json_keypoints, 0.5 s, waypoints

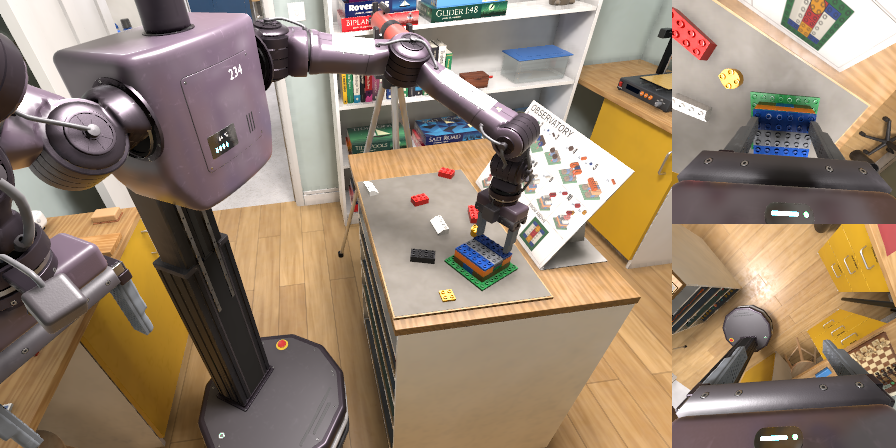R 283 -418 1248, 0 0 -100, 0 -100 0, 110. L 585 327 903, 0 0 -100, 84 -54 0, 73. Base. Camera 595 -483 1557, -39 68 -62, 90 44 -8
{"right": {"points": [283.6, -418.5, 1368.2, 283.4, -353.5, 1248.2, 283.6, -483.5, 1248.2]}, "left": {"points": [584.8, 327.2, 1023.2, 624.4, 302.2, 903.3, 546.0, 352.0, 903.0]}, "base": [0.0, 0.0, 0.000]}

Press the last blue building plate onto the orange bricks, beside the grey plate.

{"right": {"points": [283.7, -418.3, 1368.1, 283.5, -353.4, 1248.0, 283.6, -483.4, 1248.1]}, "left": {"points": [584.4, 327.0, 1014.4, 623.7, 302.2, 894.5, 546.0, 351.6, 894.2]}, "base": [0.0, -0.1, 0.000]}
